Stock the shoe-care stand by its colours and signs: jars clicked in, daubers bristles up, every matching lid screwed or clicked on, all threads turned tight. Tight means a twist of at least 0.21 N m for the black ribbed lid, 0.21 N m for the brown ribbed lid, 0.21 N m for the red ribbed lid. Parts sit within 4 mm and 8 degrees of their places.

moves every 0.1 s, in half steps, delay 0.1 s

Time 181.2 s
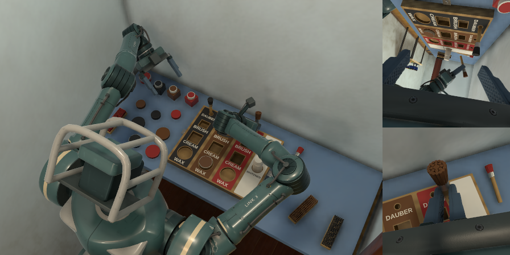C558 R535811450557571541572481434010e548748371 L461795483552562441572506569110e430737444

R439484558536504490500
R441494557536504490500
R444516550533504492500
R450536545529502494500
R468546529520500497500
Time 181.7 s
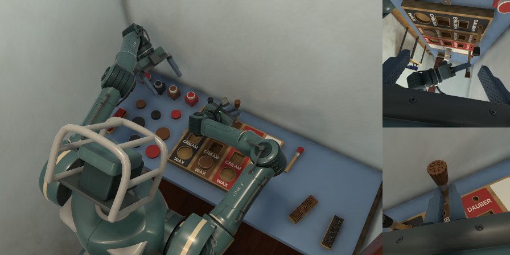C558 R521812463563552557569496428010e537752383 L461795483552562441572506569110e430737444

R488544512509500499500
R498526501
hold
hold
R500500500
R500502500
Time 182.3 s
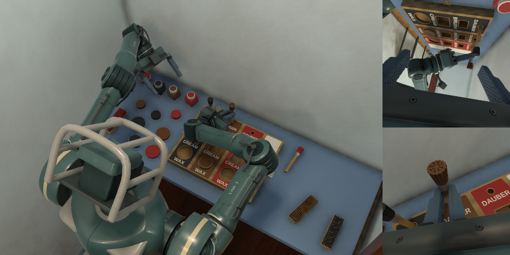C558 R518819466564548561569500428010e533760387 L461795483552562441572506569110e430737444

R500512500499500498500e495500503
R500520500
R501524502499500498500
R500526500
R500522500
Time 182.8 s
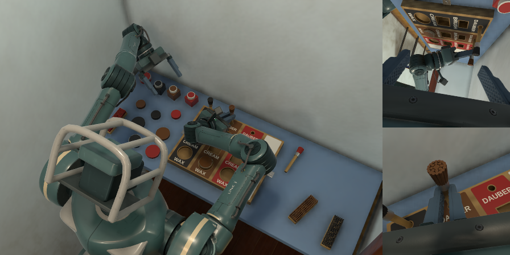C558 R518825466564547560569499428010e531762389 L461795483552562441572506569110e430737444

R500514500
R500508500
hold
hold
R500502500500500500516
hold
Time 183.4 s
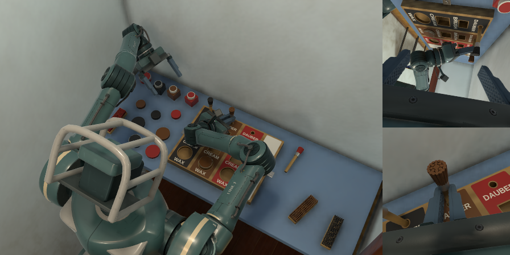C558 R518826466564547560569499428012e531763389 L461795483552562441572506569110e430737444

hold
hold
hold
hold
R484488486
